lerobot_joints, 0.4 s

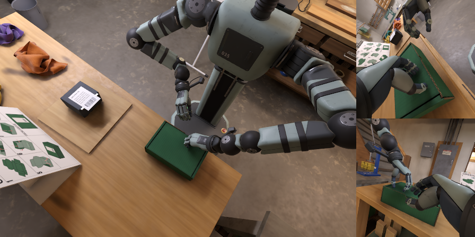R joints 48 49 53 138 -70 22 -124, 347 -34 107, 36 71 -60, 85 3 53, 20, tips 13 23 104, 18 56 105, 4 56 105, -11 56 102. L joints 112 30 42 111 12 -10 -93, 431 56 80, 0 0 -100, -13 99 0, 36, tips 13 -14 104, 17 -64 105, 3 -62 105, -11 -64 102. Torso joints 763. Base. Camera 718 62 805, -42 -17 -89, -55 83 11
{"right_j1.pos": 48.2, "right_j2.pos": 48.5, "right_j3.pos": 53.4, "right_j4.pos": 137.7, "right_j5.pos": -70.3, "right_j6.pos": 22.2, "right_j7.pos": -123.7, "right_grip.pos": 25, "right_thumb_x.pos": 12.9, "right_thumb_y.pos": 23.1, "right_thumb_z.pos": 104.1, "right_index_x.pos": 18.1, "right_index_y.pos": 55.5, "right_index_z.pos": 105.4, "right_middle_x.pos": 3.7, "right_middle_y.pos": 55.7, "right_middle_z.pos": 105.3, "right_ring_x.pos": -10.6, "right_ring_y.pos": 56.1, "right_ring_z.pos": 102.0, "left_j1.pos": 111.7, "left_j2.pos": 30.4, "left_j3.pos": 41.7, "left_j4.pos": 110.5, "left_j5.pos": 12.2, "left_j6.pos": -9.5, "left_j7.pos": -93.1, "left_grip.pos": 45, "left_thumb_x.pos": 12.6, "left_thumb_y.pos": -14.1, "left_thumb_z.pos": 104.0, "left_index_x.pos": 17.2, "left_index_y.pos": -63.6, "left_index_z.pos": 104.9, "left_middle_x.pos": 3.3, "left_middle_y.pos": -62.4, "left_middle_z.pos": 104.5, "left_ring_x.pos": -10.7, "left_ring_y.pos": -63.8, "left_ring_z.pos": 102.2, "t1.pos": 763.4, "forward.pos": 0.0, "left.pos": 0.0, "turn_left.pos": 0.0}

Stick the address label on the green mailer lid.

{"right_j1.pos": 73.2, "right_j2.pos": 63.3, "right_j3.pos": 46.7, "right_j4.pos": 138.2, "right_j5.pos": -39.9, "right_j6.pos": 23.9, "right_j7.pos": -103.3, "right_grip.pos": 37, "right_thumb_x.pos": 12.9, "right_thumb_y.pos": 18.1, "right_thumb_z.pos": 104.1, "right_index_x.pos": 18.1, "right_index_y.pos": 60.5, "right_index_z.pos": 105.4, "right_middle_x.pos": 3.7, "right_middle_y.pos": 60.7, "right_middle_z.pos": 105.3, "right_ring_x.pos": -10.6, "right_ring_y.pos": 61.1, "right_ring_z.pos": 102.0, "left_j1.pos": 117.5, "left_j2.pos": 31.8, "left_j3.pos": 41.9, "left_j4.pos": 107.5, "left_j5.pos": 14.5, "left_j6.pos": -18.4, "left_j7.pos": -91.3, "left_grip.pos": 46, "left_thumb_x.pos": 12.5, "left_thumb_y.pos": -14.8, "left_thumb_z.pos": 104.7, "left_index_x.pos": 17.2, "left_index_y.pos": -63.6, "left_index_z.pos": 104.9, "left_middle_x.pos": 3.2, "left_middle_y.pos": -63.6, "left_middle_z.pos": 105.7, "left_ring_x.pos": -10.7, "left_ring_y.pos": -63.6, "left_ring_z.pos": 102.2, "t1.pos": 763.3, "forward.pos": 0.0, "left.pos": -0.1, "turn_left.pos": 0.0}
